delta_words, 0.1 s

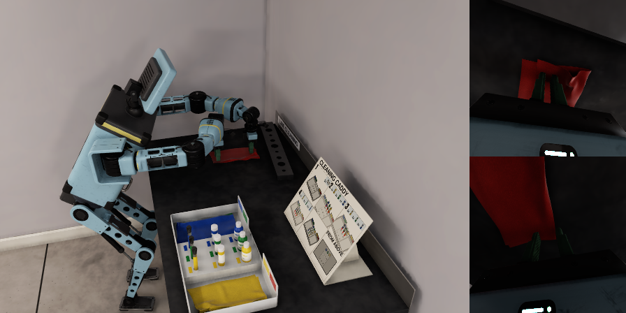R -110 1180 1911, 0 100 1, 24 1 -97, 31. L 65 1201 2006, 0 100 0, 15 0 -99, 12. Base. Camera 1216, -1 53 85, 100 2 0

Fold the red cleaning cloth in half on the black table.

R right 0 L left 3 down 2 away 7 ccw 2 open 1 B500500500
